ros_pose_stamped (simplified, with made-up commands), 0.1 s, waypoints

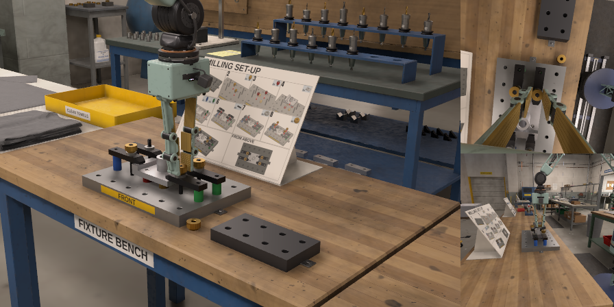R 810 -60 957, 0 0 -100, -100 1 0, 29. Camera -124 -1056 1436, 70 63 -32, 67 -74 1
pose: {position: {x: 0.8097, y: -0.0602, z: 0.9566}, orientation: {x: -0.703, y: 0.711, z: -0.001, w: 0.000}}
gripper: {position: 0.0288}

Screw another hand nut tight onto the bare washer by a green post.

pose: {position: {x: 0.8097, y: -0.0601, z: 0.9566}, orientation: {x: -0.435, y: 0.901, z: -0.001, w: 0.000}}
gripper: {position: 0.0001}
